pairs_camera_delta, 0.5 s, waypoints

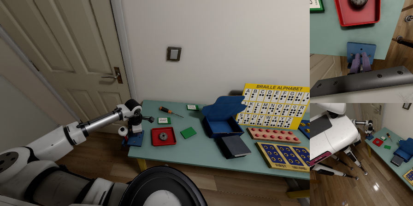R -101 182 636, 0 72 70, 21 68 -70, 8. Base. Camera 655, 0 -71 -70

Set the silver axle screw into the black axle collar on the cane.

position x=-29 y=-74 z=-79 rotation rx=-0.3 ry=-7.9 rz=-7.6 grip=-8 | base forward=+0 left=+0 turn_left=+0.0
